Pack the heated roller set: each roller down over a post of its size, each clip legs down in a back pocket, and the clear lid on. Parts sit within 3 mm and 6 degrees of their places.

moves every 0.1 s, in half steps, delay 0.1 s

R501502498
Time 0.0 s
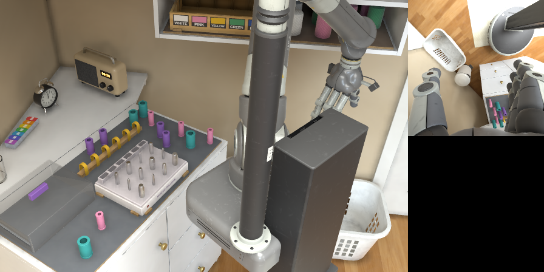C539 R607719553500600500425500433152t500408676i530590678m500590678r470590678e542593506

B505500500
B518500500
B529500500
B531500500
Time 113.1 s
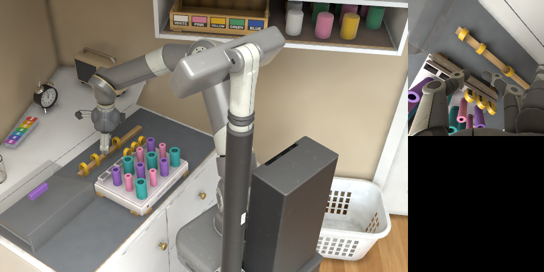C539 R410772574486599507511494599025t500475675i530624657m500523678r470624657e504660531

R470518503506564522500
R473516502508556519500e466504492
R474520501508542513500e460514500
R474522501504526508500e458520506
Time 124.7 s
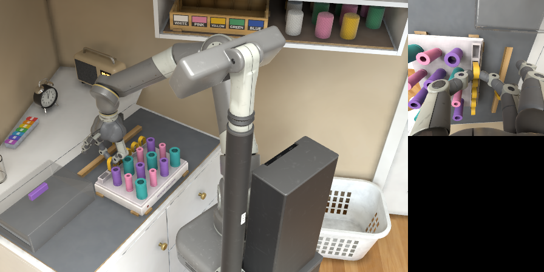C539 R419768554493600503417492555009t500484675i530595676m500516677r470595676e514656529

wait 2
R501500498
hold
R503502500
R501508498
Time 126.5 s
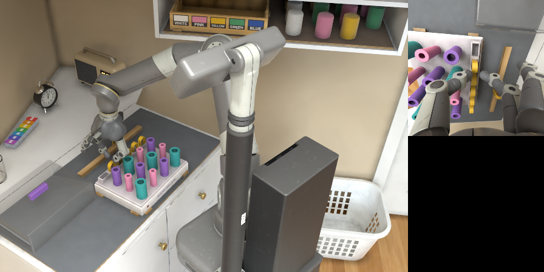C539 R419765556493600504414492551015t500480675i530599674m500518678r470599674e514655528

R500498567512432494500i500515489r500515489
R500510567515428496500t500498501i500510492r500510492
R498514566518426499500i500507494r500507494
R502518564517426500500m500501500
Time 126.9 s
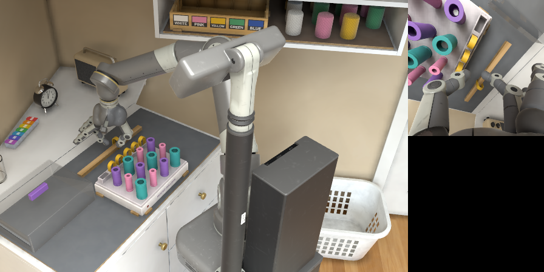C539 R418764573493599510400493498023t500475676i530622660m500522678r470622660e515662536

R502520564518426503500i500502498r500502498e511548548
R501524566517426508500
R502526561514426508500
R501530558513432510500
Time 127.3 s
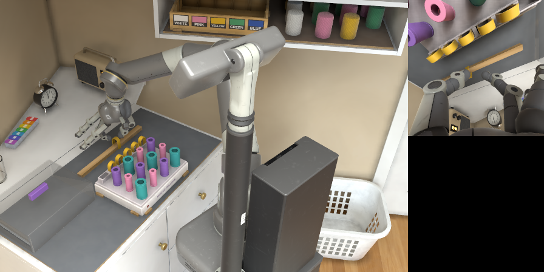C539 R418769588482597515418494443024t500475676i530624657m500523678r470624657e522670544

R501532556512442511500
R502536544507462508500
R501536528505482504500
R500524513
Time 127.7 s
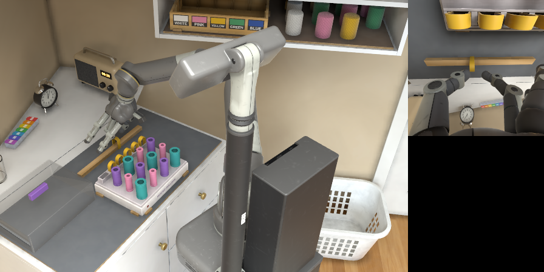C539 R418776599472595512445494417024t500475676i530624657m500523678r470624657e526680552

hold
hold
R501500498500500500500
Re488522513
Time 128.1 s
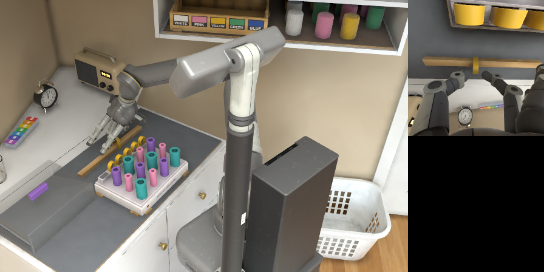C539 R418778600471595513446495416024t500475676i530624657m500523678r470624657e526681552

hold
hold
R501506496500498500500
R500514497500494500500
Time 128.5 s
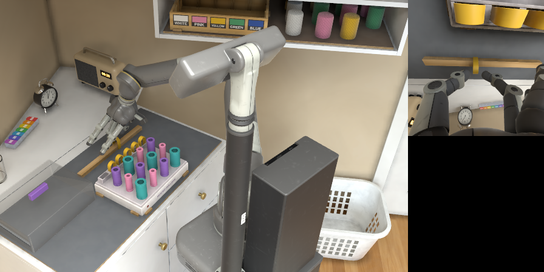C539 R418778600471595512446495416024t500475676i530624657m500523678r470624657e526682553

R501524498
R501526498500498500500t500505500m500497501
R501520498t500506500m500490501
R501514498t500506500m500495500
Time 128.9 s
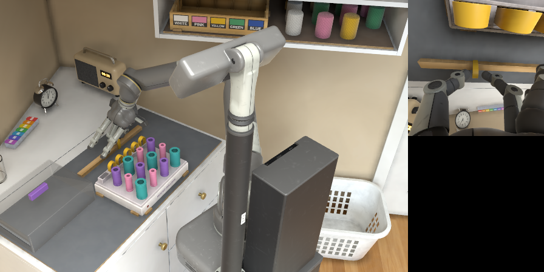C539 R417783600471595511449495414021t500477676i530624657m500522678r470624657e526684554

Rt500506500m500494500
Rt500503499m500496498
Rt500505498i500496504m500491497r500496504
Rt500508496i500493506m500486494r500493506
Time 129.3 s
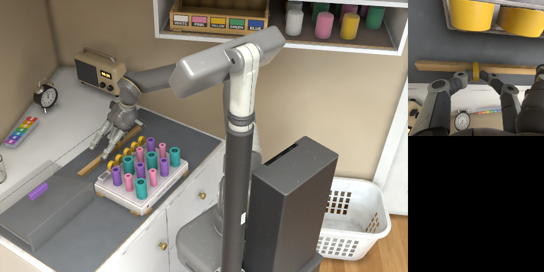C539 R417784600471595511449495414011t500482676i530624657m500516678r470624657e526684554

Ri500493506r500493506
R502498497t500508497i500492506m500487495r500492506
R502482497i500492506r500492506
R502462497i500492506r500492506
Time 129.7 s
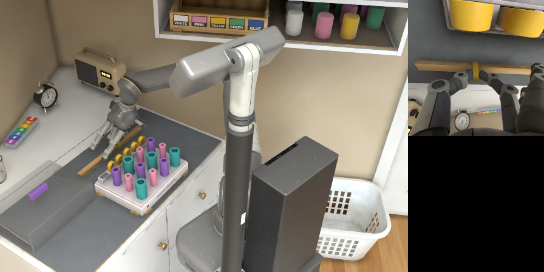C539 R417784600471595511449495414008t500483675i530616664m500515678r470615664e526684554

R500434487502508501500i500492505r500492505
R498416473500522500500i500492505r500492505e488462476
R496416452500542500500i500492505r500492505
R495428436500558500500i500492504r500492504
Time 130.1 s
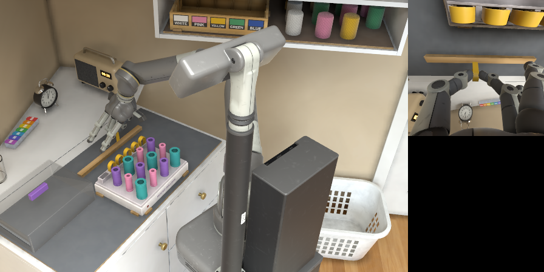C539 R417768596472595515439495421008t500482675i530606671m500515678r470606671e526672546

R493440425500564500500
R491450418500568500500
R491460411498570499500i500496502r500495502e439458445
R489470402498572499500e434470451
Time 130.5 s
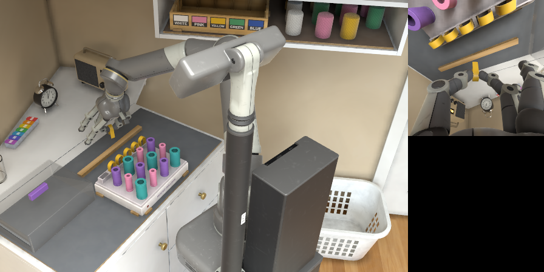C539 R415756580483595527408495461008t500482675i530599675m500515678r470598675e517656529

R489480397500576500500e428480456
R489494392500580500500
R487512390498580499500
R489538402498572499500
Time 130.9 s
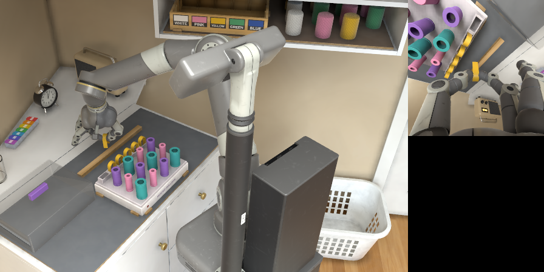C539 R413753557501595532402494519008t500482675i530596676m500515678r470595676e504650517

R490560420500558500500
R495562449500536500500e443540530
R501552476
R503532492499502502500
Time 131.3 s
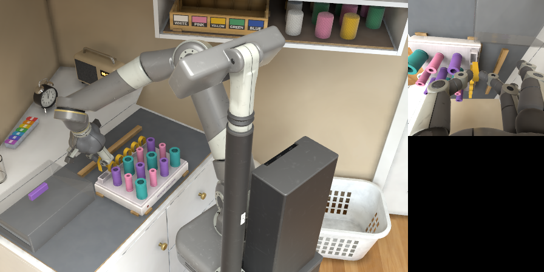C539 R411765543513595530416494554008t500482675i530595676m500515678r470595676e493655519

hold
hold
hold
R503502500500496503500
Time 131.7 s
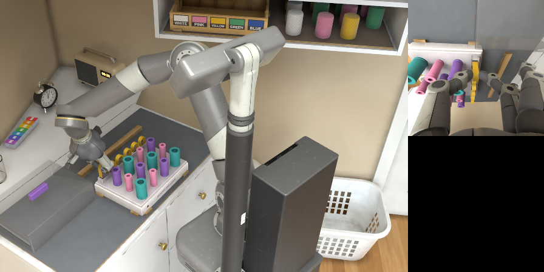C539 R411767542512595529416494554008t500482675i530595676m500515678r470595676e493656520

R506502499502494504500
R506504499
R503508500
R501512498
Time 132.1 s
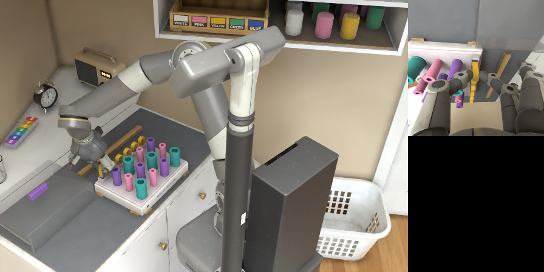C539 R412768542510595530415492551008t500482675i530595676m500515678r470595676e494655520

R501512498
R503508500
hold
hold
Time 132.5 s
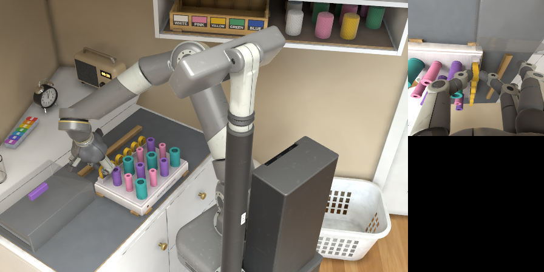C539 R412770542510595530415493551008t500482675i530595676m500515678r470595676e493656520

hold
R502508497
R502516497t500506498i500499500m500490496
R501516498t500502499i500499500m500497499
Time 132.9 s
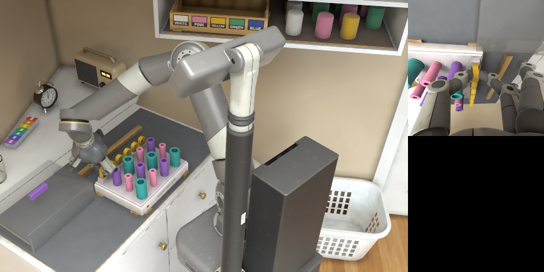C539 R412772542510595530415492551009t500482675i530595676m500515678r470595676e493656521

R501510498t500499500i500501500m500501500
Rt500498500i500501500m500502500
Rt500497500m500503500
Rt500497500
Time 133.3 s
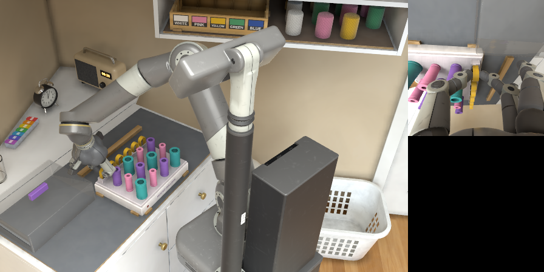C539 R411773542510595530415492551012t500481676i530596676m500517678r470595676e492657521

R503498500
R503482500t500498500
R498464496t500498500
R473452482498500503500t500499500i500505497m500501500r500506497
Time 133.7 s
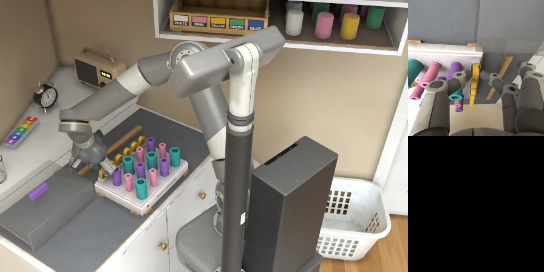C539 R411769542510595530415492552017t500478675i530596676m500519678r470595676e493655520

R444450468494500505500t500496500i500514492m500505500r500514493e468520509
R418464456487500508500i500517490r500520489
R403480450480502510500i500516490r500519488
R393494445478502513500t500498500i500515489m500502500r500515489
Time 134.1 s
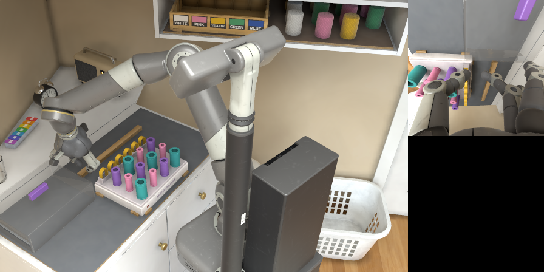C539 R394760533505598521415493553024t500475676i530612667m500523678r470614666e486659520

R395502444479502514500i500511491r500510492e428566526
R402506447479502514500i500508494r500506495e430568523
R412510454483502512500e433564513
R430514463490500510500r500501499e440554503
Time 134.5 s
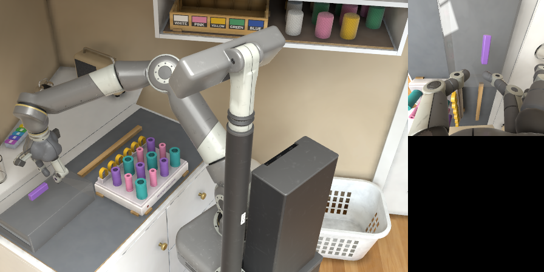C539 R371761522496600506417494555026t500474676i530624657m500524678r470624658e473670523

R453516473e451544499
R478510486
Rr500502498
Ri500500499
